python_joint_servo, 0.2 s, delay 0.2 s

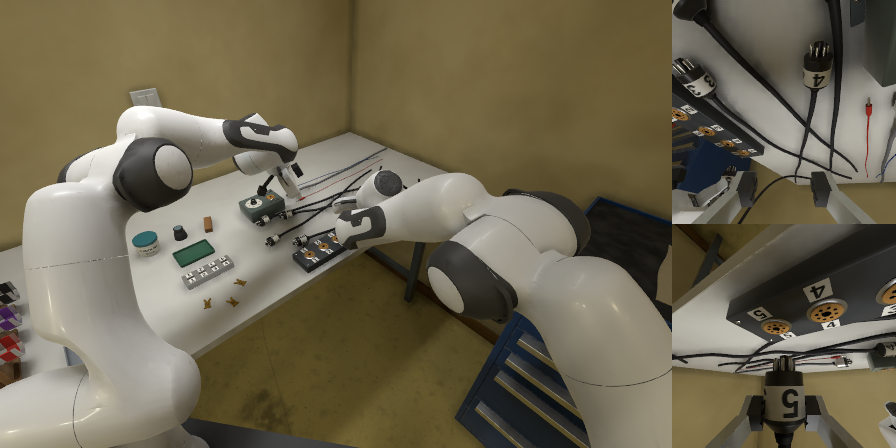R joints 50 45 -21 91 19 4 2, 758 56 949, 64 25 -72, -35 94 1, 31. L joints -21 38 29 88 9 48 -69, 794 280 972, 15 -41 -90, 90 42 -5, 45. Camera -79 13 1528, 78 12 -61, 15 -99 0
right.servo_j([0.868, 0.792, -0.362, 1.584, 0.336, 0.069, 0.033])
right.gripper.move(0.031)
left.servo_j([-0.370, 0.670, 0.510, 1.529, 0.155, 0.846, -1.197])
left.gripper.move(0.045)

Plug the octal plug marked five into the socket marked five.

right.servo_j([0.851, 0.849, -0.357, 1.547, 0.336, 0.044, 0.040])
right.gripper.move(0.000)
left.servo_j([-0.198, 0.681, 0.306, 1.499, -0.093, 0.823, -0.974])
